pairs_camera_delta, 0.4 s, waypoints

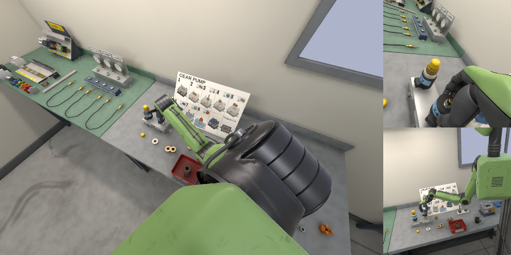R -181 -69 803, -10 56 82, -32 -80 51, 36, tips 15 21 124, 23 72 125, 6 73 125, -11 43 55. Head -43 58. Camera 1658, 0 -53 -84

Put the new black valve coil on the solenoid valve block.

position x=+2 y=+13 z=+21 rotation rx=-2.3 ry=-3.2 rz=+19.6 grip=-15 thumb thumb_x=+1 thumb_y=+25 thumb_z=-7 index index_x=-1 index_y=-13 index_z=-3 middle middle_x=+0 middle_y=-13 middle_z=-4 ring ring_x=+0 ring_y=+0 ring_z=+0 | head pan=+0.1 tilt=+0.0
